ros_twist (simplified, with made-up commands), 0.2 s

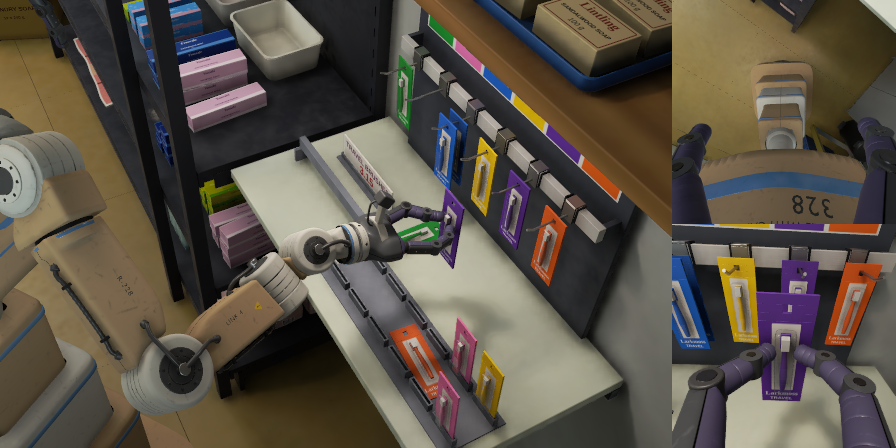R 395 -690 215, 79 -58 -21, -60 -80 0, 15, tips 0 -15 146, 0 16 147. L 283 -26 437, 0 0 -100, 0 -100 0, 126, tips 0 75 146, 0 -74 147. Base. Camera -442 -917 1124, 61 30 -73, 45 -89 1

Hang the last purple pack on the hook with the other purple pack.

right_twist: {linear: {x: 0.014, y: -0.102, z: 0.023}, angular: {x: 0.03, y: 0.00, z: -0.04}}
right_gripper: {position: 0.000}
right_thumb: {thumb_x: 0.000, thumb_y: 0.000, thumb_z: 0.000}
right_index: {index_x: 0.000, index_y: 0.000, index_z: 0.000}
left_twist: {linear: {x: 0.000, y: -0.002, z: 0.000}, angular: {x: 0.00, y: 0.00, z: 0.00}}
left_gripper: {position: 0.126}
left_thumb: {thumb_x: 0.000, thumb_y: 0.000, thumb_z: 0.000}
left_index: {index_x: 0.000, index_y: 0.000, index_z: 0.000}
cmd_vel: {linear: {x: 0.000, y: 0.000}, angular: {z: 0.00}}
